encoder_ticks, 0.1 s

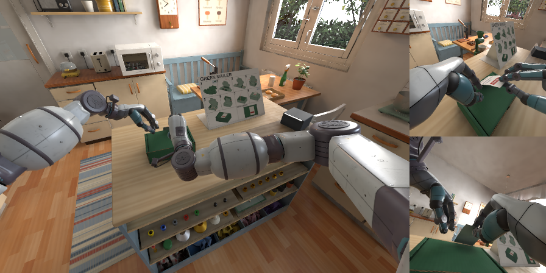R joints 95 41 -96 113 -30 -84 114, 820 -88 150, 88 3 -48, 47 -22 85, 0, tips 22 46 152, 30 62 154, 6 65 154. L joints 93 31 -64 77 93 -55 17, 860 -2 127, -28 -52 -81, -88 47 0, 10, tips 22 -43 154, 30 -74 155, 6 -74 154. Torso joints 461. Base. Head -19 38. Camera 208 -28 552, 75 -26 -61, -33 -95 0
3131,2512,959,3337,1701,1097,3345,0,22,46,152,30,62,154,6,65,154,3106,2405,1325,2919,3108,1420,2245,10,22,-43,154,30,-74,155,6,-74,154,461,0,0,2048,1832,2479

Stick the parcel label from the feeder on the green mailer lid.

3115,2514,955,3342,1683,1090,3350,0,23,52,150,30,58,153,6,62,153,3106,2405,1325,2920,3108,1420,2245,11,21,-42,154,30,-74,154,6,-74,154,461,0,0,2048,1833,2479
